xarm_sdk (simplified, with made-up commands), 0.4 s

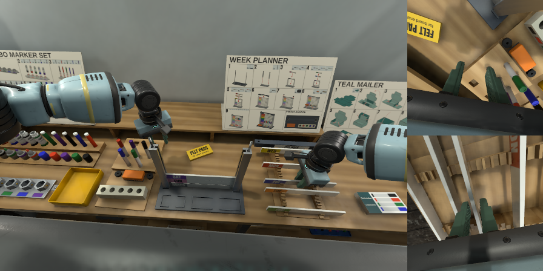R 419 -327 56, 0 0 -100, 100 0 0, 18. L 501 198 142, 0 0 -100, -54 84 0, 37. Base. Head 4 48. Camera 110 5 627, 67 5 -74, 7 -100 0
right.set_servo_cartesian([419.1, -327.4, 56.1, 180.0, 0.2, 89.8])
right.set_gripper_position(137)
left.set_servo_cartesian([500.5, 198.0, 141.7, -179.8, -0.2, -147.4])
left.set_gripper_position(284)
base.move(0.0, 0.0, 0.0)
head.move(3.9, 47.9)

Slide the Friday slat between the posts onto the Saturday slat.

right.set_servo_cartesian([419.1, -327.5, 56.4, 180.0, 0.2, 89.8])
right.set_gripper_position(0)
left.set_servo_cartesian([500.6, 198.1, 141.4, -179.9, -0.2, -147.3])
base.move(-0.1, 0.0, 0.0)
